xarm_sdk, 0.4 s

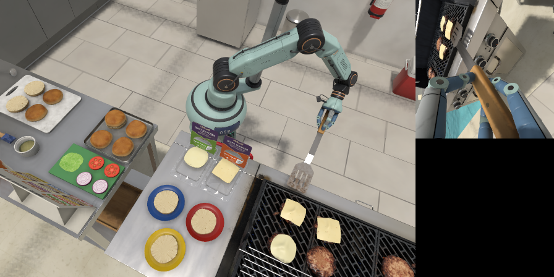R 315 390 97, 52 -55 -65, -45 48 -76, 13, tips 0 -28 145, 4 7 146, -5 6 146. Base. Camera 790 -442 1121, -49 24 -84, 35 93 5
arm.set_servo_cartesian([315.5, 390.1, 96.6, -130.8, 0.1, -136.9])
arm.set_gripper_position(77)
arm.move_thumb(0.0, -27.8, 144.7)
arm.move_index(4.1, 6.5, 146.5)
arm.move_middle(-4.9, 6.1, 146.3)
base.move(0.0, 0.0, 0.0)

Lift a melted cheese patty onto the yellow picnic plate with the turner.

arm.set_servo_cartesian([315.3, 390.1, 97.2, -130.7, 0.1, -136.9])
arm.set_gripper_position(265)
arm.move_thumb(0.0, -14.8, 140.6)
arm.move_index(-35.1, -12.4, 104.5)
arm.move_middle(36.1, -15.9, 98.3)
base.move(-0.1, -0.1, 0.0)
